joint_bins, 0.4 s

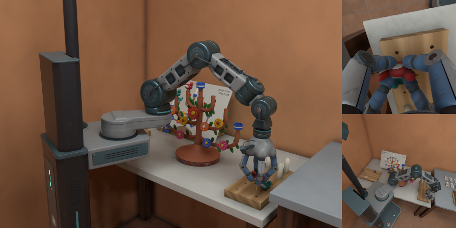R joints 13 54 42 87 0 50 -121, 397 -451 102, 0 0 -100, 59 81 0, 20, tips 0 -19 157, 21 0 157, 0 20 157, -22 0 157. Torso joints 575. Base. Camera -502 -1307 712, 50 81 -30, 85 -52 2

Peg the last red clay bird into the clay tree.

104 140 87 142 129 155 133 8 128 129 127 126 128 126 128 127 126 129 128 126 127 128 128 128
